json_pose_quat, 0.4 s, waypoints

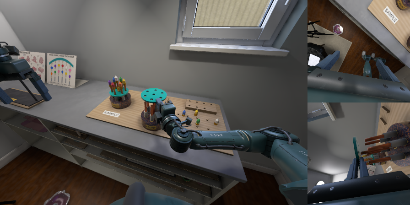R 508 -88 205, 99 17 0, 0 0 -100, 8. L 467 368 296, 0 0 -100, 0 -100 0, 110. Base. Head -8 36. Camera 116 -12 496, 80 -11 -59, -14 -99 0
{"right": {"position": [0.508, -0.088, 0.205], "rotation": [0.540, -0.540, 0.456, -0.456], "gripper": 0.008}, "left": {"position": [0.467, 0.368, 0.296], "rotation": [0.000, -1.000, -0.001, 0.000], "gripper": 0.110}, "base": [0.000, 0.000, 0.000], "head": [-0.138, 0.634]}

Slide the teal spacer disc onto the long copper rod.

{"right": {"position": [0.508, -0.087, 0.195], "rotation": [0.538, -0.538, 0.461, -0.456], "gripper": 0.000}, "left": {"position": [0.466, 0.368, 0.296]}, "head": [-0.140, 0.634]}
